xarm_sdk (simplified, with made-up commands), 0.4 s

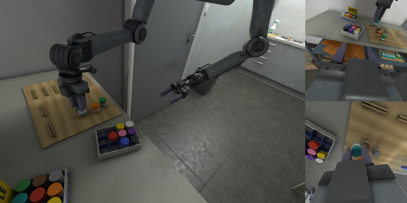R 424 -549 108, 0 0 -100, -47 -88 0, 32. L 332 -160 103, 57 -79 -21, -81 -59 0, 60. Base. Camera 876 -345 527, -76 16 -63, 9 99 14
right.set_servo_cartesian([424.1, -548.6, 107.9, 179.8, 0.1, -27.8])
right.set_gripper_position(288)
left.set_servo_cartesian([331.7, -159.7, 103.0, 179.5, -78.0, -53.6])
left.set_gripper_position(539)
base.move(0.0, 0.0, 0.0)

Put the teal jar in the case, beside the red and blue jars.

right.set_servo_cartesian([494.6, -474.1, 107.9, 180.0, 0.1, -27.8])
right.set_gripper_position(0)
left.set_servo_cartesian([331.8, -159.8, 103.1, 179.5, -78.0, -53.6])
base.move(-0.1, -0.1, 0.0)
